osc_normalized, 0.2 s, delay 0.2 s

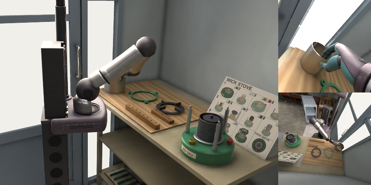R 296 469 124, -10 49 -86, -16 85 50, 20, tips 15 30 124, 24 64 126, 6 64 125, -10 40 66, -22 39 59. Base. Camera -28 -1377 776, 23 90 -37, 97 -22 6

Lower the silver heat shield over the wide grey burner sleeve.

[0.000, 0.000, 0.000, 0.000, 0.000, 0.000, 0.62, 0.000, 0.020, 0.000, 0.000, -0.019, 0.000, 0.000, -0.018, -0.002, 0.000, 0.000, 0.000, 0.000, 0.000, 0.000, 0.000, 0.000, 0.000]
